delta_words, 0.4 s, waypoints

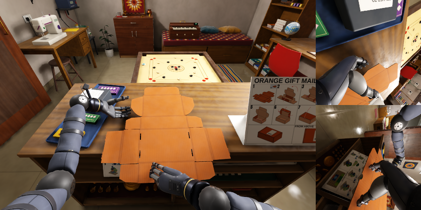R 42 560 250, 4 71 71, -100 0 7, 96, tips 15 -12 123, 21 106 124, 4 106 125, -13 107 122, -28 104 102. L -159 473 575, 94 0 34, 10 -95 -29, 89, tips 16 5 124, 21 -99 125, 4 -99 125, -12 -99 121, -28 -100 105. Base. Head 0 40. Camera 555, 0 64 77, 100 0 0

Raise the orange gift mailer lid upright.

R right 0 tipaway 0t500499499i501500500r500500500 L right 72 down 6 away 17 ccw 2 open 1t500500500i500500500m500499500r500500500l500500500 B500500500 E497500
